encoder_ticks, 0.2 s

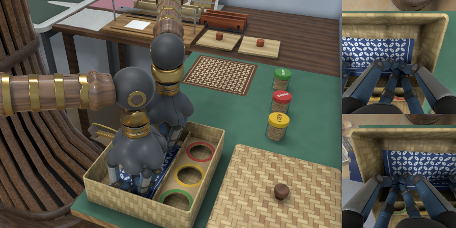R joints 66 56 -103 96 55 -82 -6, 618 -351 31, 0 0 -100, 75 66 0, 6, tips 0 -16 179, 14 -3 178, 1 9 182, -8 -1 183. L joints -2 61 -92 66 63 -77 24, 628 -184 32, -1 0 -100, -67 74 0, 0, tips 0 11 180, 18 1 179, 1 -7 182, -12 -1 184. Torso joints 452. Base. Camera 856 -828 648, -26 76 -60, 95 32 0
2802,2688,877,3140,2670,1109,1984,6,0,-16,179,14,-3,178,1,9,182,-8,-1,183,2025,2737,1000,2804,2770,1174,2322,0,0,11,180,18,1,179,1,-7,182,-12,-1,184,452,0,0,2048

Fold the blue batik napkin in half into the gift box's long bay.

2800,2688,878,3138,2669,1110,1984,0,0,-7,174,4,0,173,0,-8,173,11,0,173,2027,2737,1000,2804,2770,1174,2322,0,0,4,176,11,0,176,0,4,177,4,0,178,452,0,0,2048
